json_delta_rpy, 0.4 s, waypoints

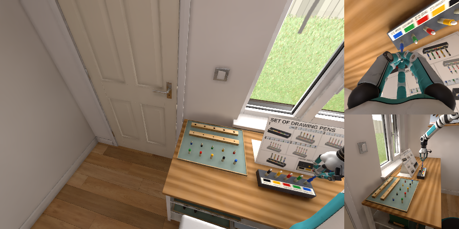R 530 -379 158, 0 0 -100, 99 15 0, 3, tips 0 -8 147, 9 -2 148, 5 9 148, -6 9 147, -9 -2 147. Base. Camera 22 208 845, 70 21 -68, 28 -96 0

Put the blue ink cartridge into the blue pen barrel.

{"arm": {"position": {"x": 0.5, "y": 0.8, "z": -40.9}, "rotation": {"roll": 0.0, "pitch": 0.1, "yaw": 0.0}, "grip": 0.00, "thumb": {"thumb_x": 0.0, "thumb_y": 5.8, "thumb_z": -3.0}, "index": {"index_x": -7.3, "index_y": 3.5, "index_z": -4.2}, "middle": {"middle_x": -7.9, "middle_y": -10.2, "middle_z": -7.1}, "ring": {"ring_x": 4.7, "ring_y": -6.9, "ring_z": -4.5}, "little": {"little_x": 10.0, "little_y": 3.8, "little_z": -6.0}}, "base": {"forward": 0.1, "left": 0.0, "turn_left": 0.0}}
